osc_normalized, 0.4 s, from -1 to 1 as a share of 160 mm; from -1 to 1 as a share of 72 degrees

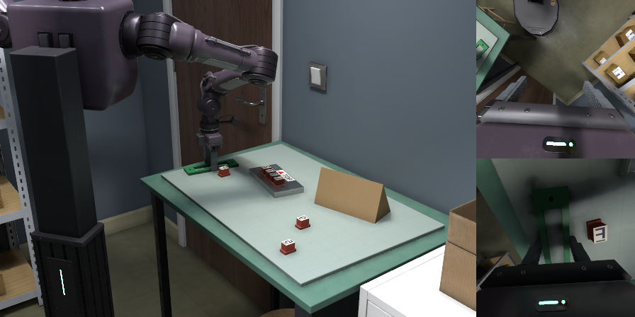R 400 -229 27, 0 0 -100, -76 -65 0, 53. L 364 254 407, 0 0 -100, 0 100 0, 110. Base. Camera -1292 -891 797, 88 29 -38, 31 -95 -2

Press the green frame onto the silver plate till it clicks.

[-0.003, -0.019, 0.093, 0.000, 0.000, 0.028, 0.22, 0.002, 0.000, -0.001, 0.000, 0.000, 0.000, -1.00, 0.000, 0.000, 0.000]
